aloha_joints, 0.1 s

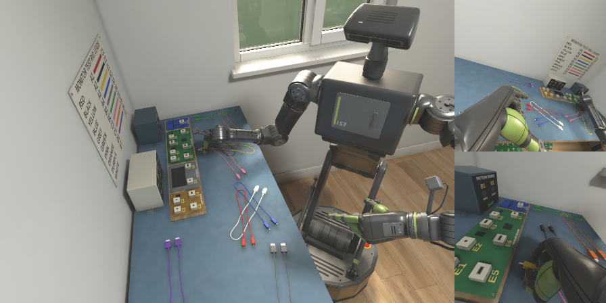R joints -9 19 45 105 -22 -97 105, 200 -651 10, 24 -35 -90, -81 -59 1, 1, tips 18 35 106, 19 57 108, 7 44 63, -10 41 57, -22 41 51. L joints 67 53 -60 99 126 -55 18, 448 82 288, -49 -71 -50, -82 57 0, 72, tips 15 12 123, 15 -106 124, 6 -43 75, -10 -40 66, -22 -39 60. Torso joints 426. Base. Camera 976 112 898, -60 -47 -65, -56 83 -9
[1.166, 0.922, -1.048, 1.734, 2.207, -0.956, 0.311, 0.75, 0.015, 0.012, 0.123, 0.015, -0.106, 0.124, 0.006, -0.043, 0.075, -0.010, -0.040, 0.066, -0.022, -0.039, 0.060, -0.156, 0.335, 0.783, 1.839, -0.388, -1.695, 1.829, 0.01, 0.018, 0.035, 0.106, 0.019, 0.057, 0.108, 0.007, 0.044, 0.063, -0.010, 0.041, 0.057, -0.022, 0.041, 0.051, 0.426, 0.000, 0.000, 0.000]

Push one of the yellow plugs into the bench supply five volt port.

[1.165, 0.923, -1.047, 1.734, 2.207, -0.956, 0.310, 0.75, 0.015, 0.012, 0.123, 0.015, -0.106, 0.124, 0.006, -0.043, 0.075, -0.010, -0.040, 0.067, -0.021, -0.040, 0.060, -0.141, 0.362, 0.771, 1.944, -0.378, -1.802, 1.794, 0.00, 0.019, 0.045, 0.101, 0.021, 0.047, 0.102, 0.007, 0.045, 0.063, -0.010, 0.042, 0.056, -0.022, 0.041, 0.051, 0.426, 0.000, 0.000, 0.000]
